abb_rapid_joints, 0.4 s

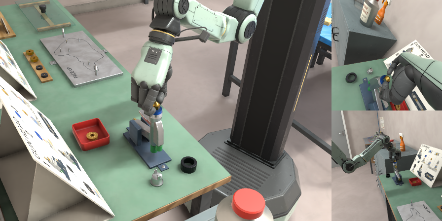R joints 5 23 98 13 -86 -19, 694 6 169, 0 -1 -100, 96 29 -1, 14, tips 23 33 129, 23 80 131, 8 52 89, -13 48 80. Torso joints 684. Base. Camera 1302 503 747, -64 -48 -60, -63 77 5
MoveAbsJ [5.2,22.7,98.0,12.5,-86.0,-19.4], vmax, fine, tool0;
g_MoveTo 13.8;
Set_thumb [22.6,33.0,128.7];
Set_index [23.0,79.7,130.6];
Set_middle [8.2,52.0,89.3];
Set_ring [-13.3,48.2,79.8];
Set_torso [683.8];
Set_base [0.0,0.0,0.0];

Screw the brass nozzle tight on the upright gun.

MoveAbsJ [10.4,31.0,83.8,32.9,-95.4,-54.8], vmax, fine, tool0;
g_MoveTo 14.2;
Set_thumb [22.1,32.4,128.7];
Set_index [23.3,80.1,130.7];
Set_middle [8.2,52.1,89.4];
Set_ring [-13.3,48.2,79.9];
Set_base [-0.1,0.0,0.0];
